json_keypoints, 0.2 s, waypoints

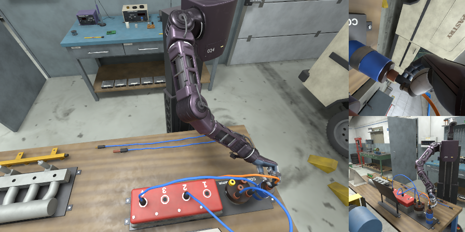R 631 -88 155, 88 -32 -34, 33 94 -6, 10, tips 10 29 104, 19 52 105, 4 52 104, -8 36 47, -19 35 43. Base. Camera 588 -510 803, -54 34 -77, 53 85 -1
{"arm": {"points": [525.2, -49.1, 196.4, 625.9, -102.3, 155.9, 635.8, -73.6, 154.1], "thumb": [10.1, 28.8, 103.6], "index": [18.5, 52.0, 104.7], "middle": [4.4, 51.6, 104.0], "ring": [-8.3, 35.7, 46.8], "little": [-18.7, 35.2, 42.5]}, "base": [0.0, 0.0, 0.000]}

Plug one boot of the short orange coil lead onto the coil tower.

{"arm": {"points": [525.3, -49.2, 197.8, 626.6, -98.0, 154.8, 633.1, -79.1, 153.4], "thumb": [21.6, 74.5, 66.8], "index": [15.6, 25.8, 90.8], "middle": [3.7, 27.3, 89.0], "ring": [-8.4, 36.0, 47.5], "little": [-18.5, 35.2, 42.4]}, "base": [0.2, -0.5, 0.000]}
